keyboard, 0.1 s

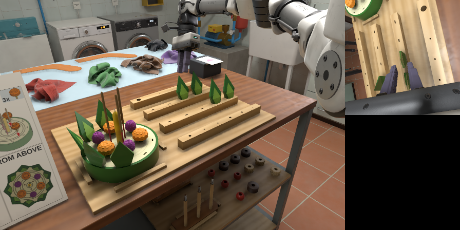R 28 295 851, -13 88 -46, -56 32 77, 23. Base. Camera 1273, -2 50 87, 100 3 0

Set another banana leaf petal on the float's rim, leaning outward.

> f1
